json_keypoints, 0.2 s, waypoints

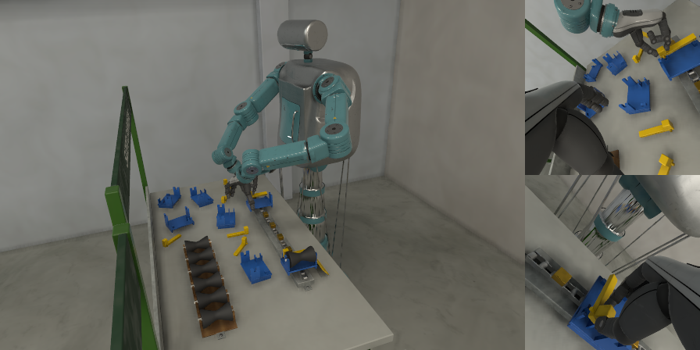R 343 70 103, 1 8 -100, -100 5 0, 5, tips 16 33 124, 16 61 125, 6 45 62. L 442 296 192, 0 0 -100, -34 94 0, 96, tips 15 22 118, 21 -115 119, 5 -115 120. Base. Camera 740 1469 849, -29 -86 -42, -94 34 -5
{"right": {"points": [341.8, 60.8, 222.5, 355.0, 69.2, 102.9, 330.2, 70.5, 102.8], "thumb": [16.0, 32.9, 123.7], "index": [16.2, 60.7, 125.0], "middle": [6.3, 44.9, 62.3]}, "left": {"points": [442.2, 296.5, 312.2, 422.5, 351.0, 192.2, 462.0, 241.9, 192.2], "thumb": [15.4, 21.5, 118.0], "index": [21.1, -115.0, 118.7], "middle": [4.5, -115.0, 120.0]}, "base": [0.0, 0.0, 0.000]}

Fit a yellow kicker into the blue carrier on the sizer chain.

{"right": {"points": [340.3, 27.1, 209.7, 351.8, 61.1, 94.8, 331.8, 62.2, 94.9], "thumb": [17.4, 44.5, 119.9], "index": [17.6, 50.0, 121.5], "middle": [6.3, 44.0, 63.1]}, "left": {"points": [442.1, 296.1, 312.1, 422.9, 350.8, 192.1, 462.2, 241.6, 192.1], "thumb": [15.7, 21.6, 117.9], "index": [21.1, -114.9, 118.8]}}
